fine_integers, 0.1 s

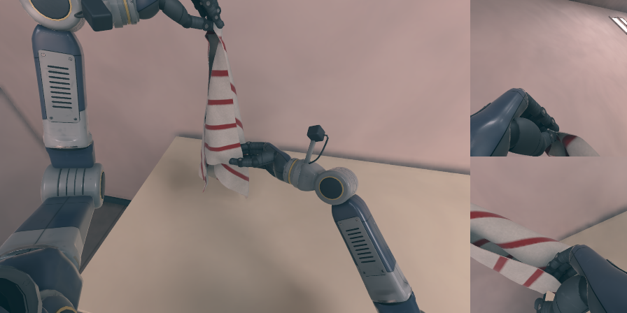R 512 101 1111, -15 98 -13, 97 12 -23, 35, tips 15 22 125, 21 72 125, 4 72 125, -12 73 122, -27 74 109. L 558 150 1391, 50 -61 -61, -39 47 -79, 0, tips 12 -40 124, 22 -48 125, 1 -50 126, -13 -47 121, -28 -49 109. Base. Head 12 42. Camera 116 19 1475, 73 16 -67, 21 -98 0
51199,10129,111100,-13061,-12069,-8790,3469,1520,2201,12458,2085,7151,12542,379,7190,12501,-1231,7255,12200,-2727,7446,10898,55820,14967,139114,-8773,24287,-11863,0,1201,-4006,12381,2176,-4783,12487,143,-5012,12575,-1271,-4675,12140,-2762,-4855,10906,0,0,0,2107,7314

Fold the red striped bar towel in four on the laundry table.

51029,10605,111050,-13057,-12067,-8800,3468,1533,2168,12463,2081,7145,12540,376,7231,12503,-1235,7275,12202,-2721,7430,10898,55814,14967,139135,-8767,24287,-11866,0,2072,-7903,10108,1826,-2563,11306,557,-3688,11848,-1271,-4669,12140,-2749,-4931,10905,-2,-18,0,2107,7317
